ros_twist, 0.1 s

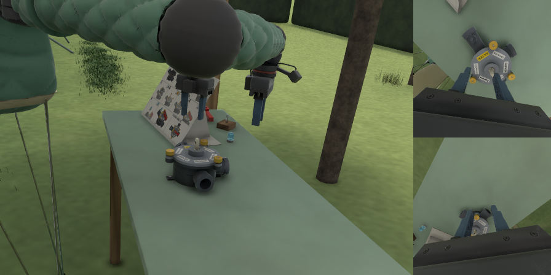R 571 -524 261, 0 0 -100, -81 -58 0, 40. L 537 -275 202, -1 0 -100, 40 -92 0, 50. Base. Camera -203 -1248 596, 60 72 -36, 79 -61 9

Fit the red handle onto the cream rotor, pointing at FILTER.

right_twist: {linear: {x: -0.008, y: -0.006, z: 0.001}, angular: {x: 0.00, y: 0.00, z: 0.00}}
right_gripper: {position: 0.040}
left_twist: {linear: {x: 0.256, y: 0.044, z: -0.006}, angular: {x: 0.06, y: -0.02, z: 1.32}}
left_gripper: {position: 0.050}
cmd_vel: {linear: {x: 0.000, y: 0.000}, angular: {z: 0.00}}
